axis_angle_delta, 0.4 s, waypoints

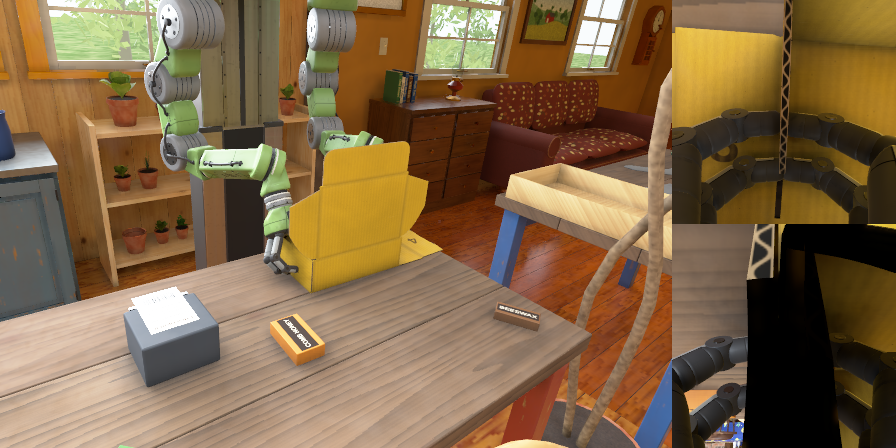R 459 -129 19, 56 0 -83, 0 100 0, 13, tips 19 -17 130, 18 13 131, -18 11 131, -18 -17 131. L 452 111 9, 32 0 -95, 1 -100 0, 0, tips 18 6 129, 18 -8 130, -18 -5 129, -18 5 129. Base. Camera 1185 -612 538, -71 57 -41, 60 80 7

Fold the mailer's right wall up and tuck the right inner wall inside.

right position: 0.0 0.0 -0.3; rotation: -0.15 -0.99 -0.07 0.8; gripper: 0.7; thumb: 0.0 0.6 0.0; index: 0.0 -0.2 0.0; middle: 0.0 0.0 0.0; ring: 0.0 0.5 0.0
left position: 0.2 0.0 0.1; rotation: 0.02 0.98 -0.20 0.5; thumb: 0.0 -1.8 -1.4; index: 0.0 2.9 -2.3; middle: 0.0 2.6 -2.2; ring: 0.0 -2.6 -2.2
base: 0.0 0.0 0.0
